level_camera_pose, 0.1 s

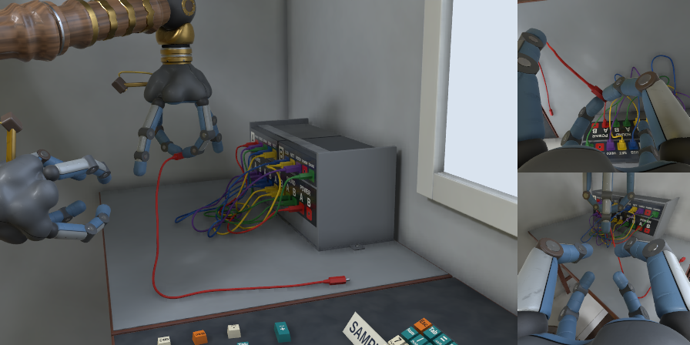R -282 229 851, 48 17 86, 56 70 -45, 55, tips 0 -37 179, 37 0 179, 0 37 179, -37 0 179. L -156 214 1051, 0 100 0, -84 0 54, 5, tips 0 11 162, 116 0 177, 0 -13 162, -116 0 177. Base. Camera 1209, -1 23 97, 100 3 0
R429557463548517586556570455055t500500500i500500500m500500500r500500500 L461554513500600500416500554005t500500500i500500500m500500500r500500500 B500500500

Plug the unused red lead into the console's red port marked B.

R434557472548517586556570455054 L465557519500600501413499549000t500492494m500512491
